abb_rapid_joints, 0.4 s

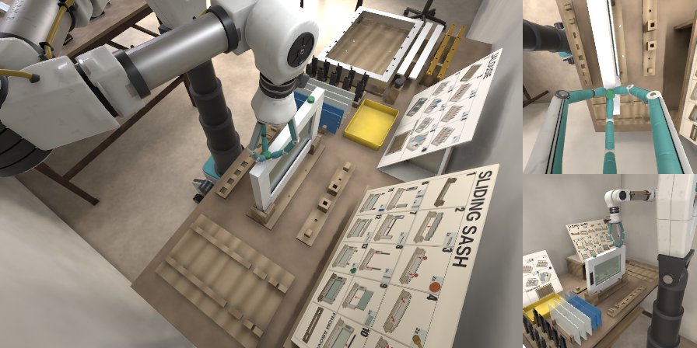R joints 83 61 -87 131 91 -94 112, 416 -244 1097, -12 -4 -99, 74 -67 -6, 16, tips 0 -14 199, 13 7 200, -13 7 199. Torso joints 534. Base. Camera 610 -532 1590, -31 40 -86, 86 51 -7
MoveAbsJ [83.1,61.2,-87.4,130.7,90.8,-94.5,111.8], vmax, fine, tool0;
g_MoveTo 16.2;
Set_thumb [0.0,-13.9,199.0];
Set_index [13.2,7.0,199.8];
Set_middle [-12.8,7.2,199.4];
Set_torso [534.4];
Set_base [0.0,0.0,0.0];

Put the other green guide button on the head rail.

g_MoveTo 22.8;
Set_thumb [0.0,-18.2,199.0];
Set_index [15.9,8.4,199.4];
Set_middle [-15.5,8.8,198.9];
Set_base [-0.1,-0.1,0.0];
